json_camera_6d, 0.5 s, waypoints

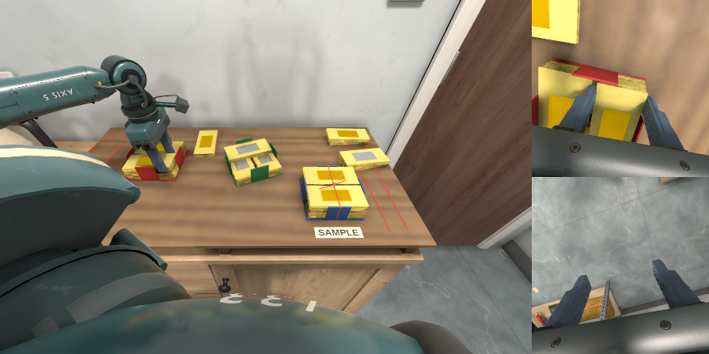R 455 259 78, 1 70 71, 9 -71 70, 76. L -256 -47 570, 7 71 70, 0 70 -71, 55. Base. Head 35 45. Camera 1278, 0 -71 -71
{"right": {"position": [0.455, 0.259, 0.078], "rotation": [-0.996, -0.056, 0.065, 0.085, -0.711, 0.698], "gripper": 0.076}, "left": {"position": [-0.256, -0.047, 0.570], "rotation": [0.998, -0.045, -0.050, -0.004, 0.704, -0.710], "gripper": 0.055}, "base": [0.000, 0.000, 0.000], "head": [0.610, 0.785]}

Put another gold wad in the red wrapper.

{"right": {"position": [0.455, 0.259, 0.078], "rotation": [-0.996, -0.056, 0.065, 0.085, -0.711, 0.698], "gripper": 0.076}, "left": {"position": [-0.256, -0.050, 0.566], "rotation": [0.998, -0.043, -0.048, -0.004, 0.704, -0.710], "gripper": 0.066}, "base": [0.000, 0.000, -0.001], "head": [0.610, 0.785]}
